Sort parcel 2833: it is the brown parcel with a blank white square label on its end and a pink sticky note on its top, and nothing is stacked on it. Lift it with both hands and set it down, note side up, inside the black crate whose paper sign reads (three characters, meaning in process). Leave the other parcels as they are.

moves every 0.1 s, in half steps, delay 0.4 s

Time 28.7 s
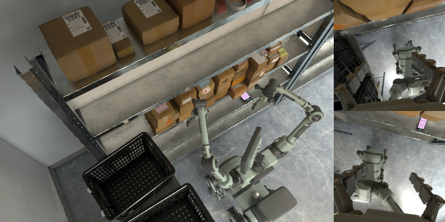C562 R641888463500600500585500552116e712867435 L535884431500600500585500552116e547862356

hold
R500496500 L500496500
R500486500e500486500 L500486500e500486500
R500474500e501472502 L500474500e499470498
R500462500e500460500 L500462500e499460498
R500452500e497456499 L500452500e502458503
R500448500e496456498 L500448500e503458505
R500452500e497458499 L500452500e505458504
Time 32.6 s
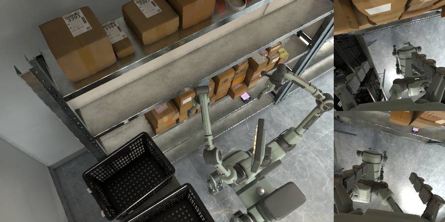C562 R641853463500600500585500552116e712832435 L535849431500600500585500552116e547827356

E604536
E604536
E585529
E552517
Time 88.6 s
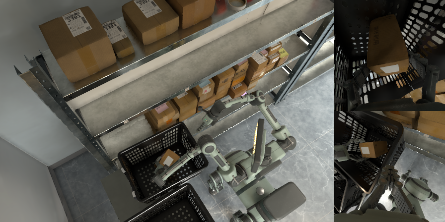C562 R539877416458589481563544564000e628864463 L484919373512578561419472552100e542834375

R587484553502500493540 L485498497499468494500
R589484552502502491540 L485498497500468498500
R587486553502502493540e575492519 L485498497500468500500
R589488552502500493540e590484513 L485498497500466500500
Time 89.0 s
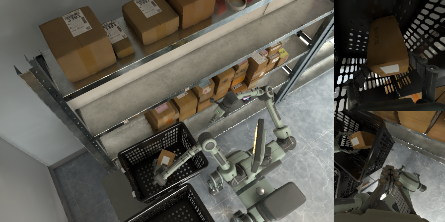C562 R558872427463591482564539566000e642863471 L480920372503581559407480531100e543836379

R586486549502500493540e592480506 L487498497499466504500
R569490539503502495540e573486503 L487498499498468509500
R550494527501502496540e544498504 L489496498499470513500
R526498514501500498540 L490498500497472515500
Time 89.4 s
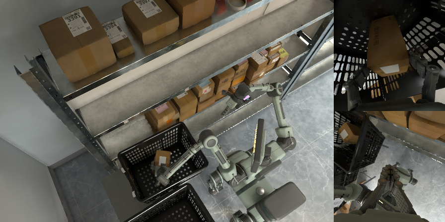C562 R580868440467593485567535566009e663862478 L476920372488581557402483504100e546837384

R507500504501500498540 L490498502495474520500
R500500500500500498540 L488500503493476520500
R500500500500500500538 L487500505493478520500
L488502509491480523500
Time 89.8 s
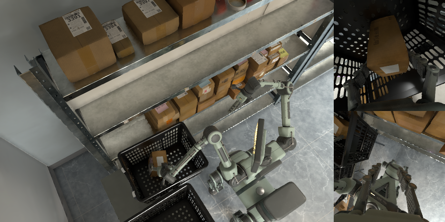C562 R592867446468594486568533566064e675861478 L474920372467580551405474480100e553837391

L486504510488482526500e544524547
R500500500 L484508510486484526500
L484510510486486526500
L486516512486492528500
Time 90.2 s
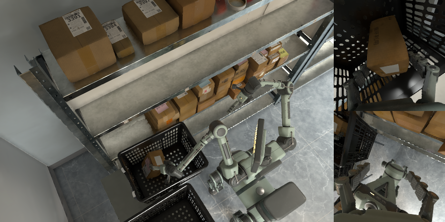C562 R592867446469594486568532566116e674861478 L471920373446575539416457466100e562840401

L486518510488496528500
L489516505491498523500
L492512502494500516500
L499506502496500509500
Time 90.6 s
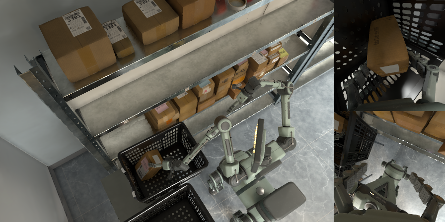C562 R592867446469594486568532566116e674861478 L467923375427564524432436464100e570850413

hold
hold
hold
hold
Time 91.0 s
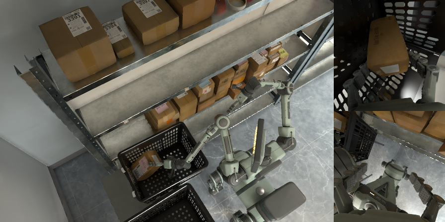C562 R592867446469594486568532566116e674861478 L466927376420556520441427467100e570858419

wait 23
L500500500
L500502500500500500516
hold
hold
hold
hold
hold
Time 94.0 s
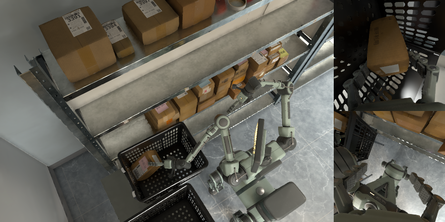C562 R592867446469594486568532566116e674861478 L466927376420556520441427467100e570858420

hold
L501502496504496499500
L501504494509490496500
L500506490515484492500
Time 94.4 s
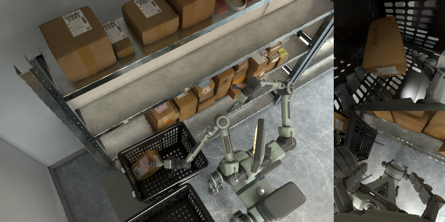C562 R592867446469594486568532566116e674861478 L465927376420556520441426467116e570859420

L499508488516480490500
L501512485516478488500e500474482
L503512487516478488500
L507516488516478490500
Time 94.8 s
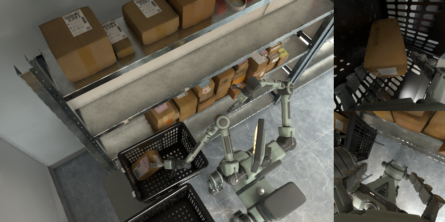C562 R592867446469594486568532566116e674861478 L466928375420557518441431458116e569857419

L510522491514478488500
L509528494511478487500
L509534494509480487500
L511546493505484486500
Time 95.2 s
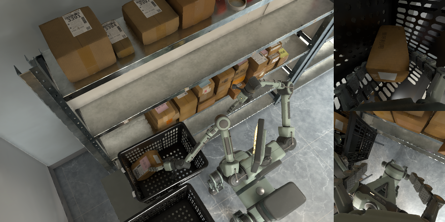C562 R592867446469594486568532566116e674861478 L466931372422562512444442441116e569852415

L507558496502486483500
L502552500498488482500
L501548498494492483500
L497546495494494483500
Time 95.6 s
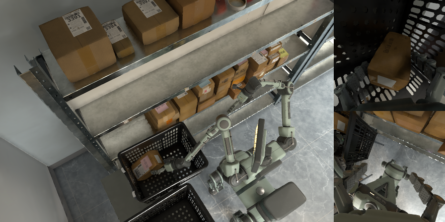C562 R592867446469594486568532566116e674861478 L469936371426567506449450430116e570851414

L495544495494494483500
L493538496494496485500
L497532495495498487500
L505520497495500487500
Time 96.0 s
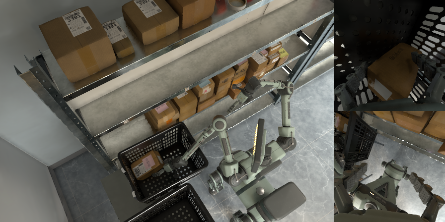C562 R592867446469594486568532566116e674861478 L469950370436577497449455427116e563852413

L513508503497502486500e489464462
L518498508498502490500e501468469
L521496509
L519498510501502498500
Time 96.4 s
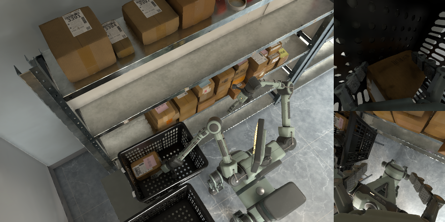C562 R592867446469594486568532566116e674861478 L468957369445583492445457428116e556851409

L512498507501502498500
L507498502
L504500501
hold
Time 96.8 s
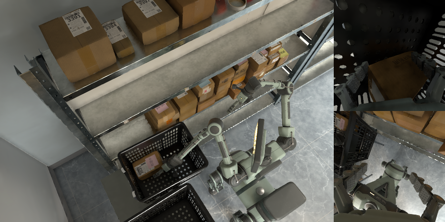C562 R592867447469594486568532566116e674861478 L472957371449585492442459430116e558846406

hold
L490496500501492506500
L477496499503482512500
L473496500503480512500
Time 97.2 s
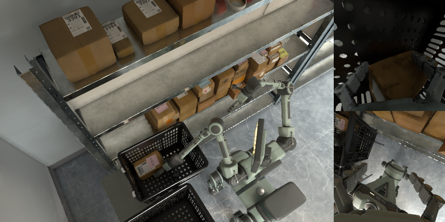C562 R592867446469594486568532566116e674861478 L473957372449586492442459430116e559846406

L476498504504482509500
L488500511508484506500e498502500
L498502517509486502500e501498498
L503504522510488500500e503494497
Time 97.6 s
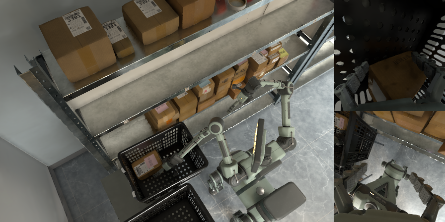C562 R592867447469594486568532566116e674861478 L470956372445583488451457425116e559848408

L510506524514490497500e502492493
L515506519513492493500e502490489
L518506514512494491500e501488487
L522506513510498491500e501486487
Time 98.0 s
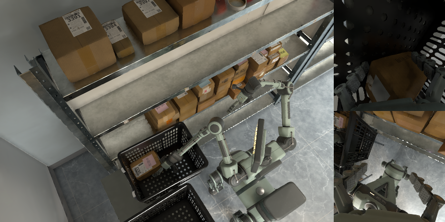C562 R592867446469594486568532566116e674861478 L468957374444581486461459417116e559849409

L524508515510500491500
L527508516510502491500
L526506514508502492500
L517504510
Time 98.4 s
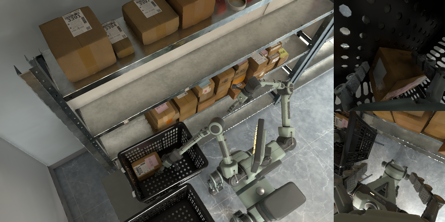C562 R592867446469594486568532566116e674861478 L472958379449586491464469412116e559846406

L505502503501500498500
hold
hold
L502484501502500501500
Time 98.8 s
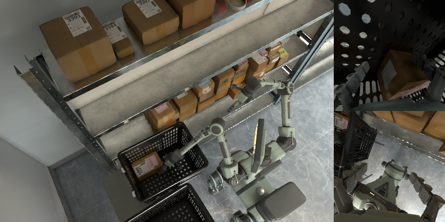C562 R592867446469594486568532566116e674861478 L477959382453588497462477411116e561844405

L503464503505500503500
L505444503503508505500
L502436501499516506500e541466474
L499446494493524506500e531472476
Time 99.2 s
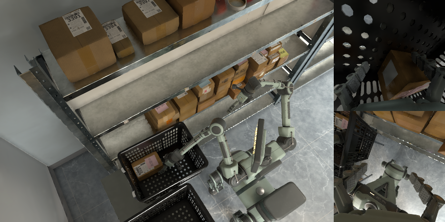C562 R592867446469594486568532566116e674861478 L477958382454589498462478410116e561844404

L496462491486528503500e519484487
L492472492482530502500e510490491
L491478490480530501500e505494495
L491482488478530501500e502496493
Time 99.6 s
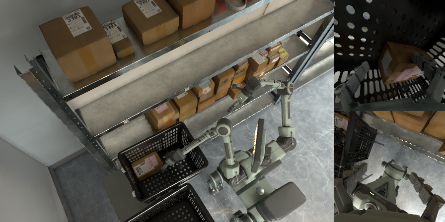C562 R592867446469594486568532566116e674861478 L477946382450587503453475415116e569838400

L489484488478530501500e501496494
L488486486480530501500e496496493
L488486486480530501500e496496493
L486486485480528501500e494496491
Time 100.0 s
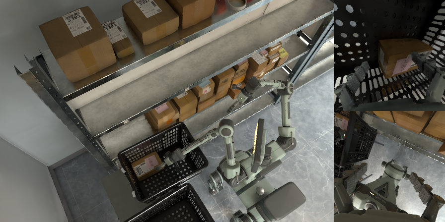C562 R592867446469594486568532566116e674861478 L476941380449586501435463433116e571836398

L484486485480528501500e494496491
L484486483480528501500e491494490
L482486484478528501500e491494488
L479486482478528501500e489494488
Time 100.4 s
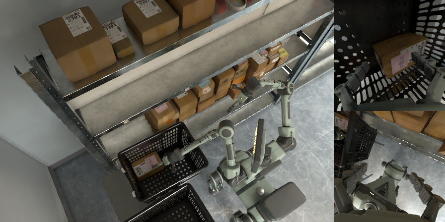C562 R592867446469594486568532566116e674861478 L473937376449586499423454457116e570835396

L479486482479528499500e487496489
L479486480479530499500
L476486479478528501500
L474486479478528501500
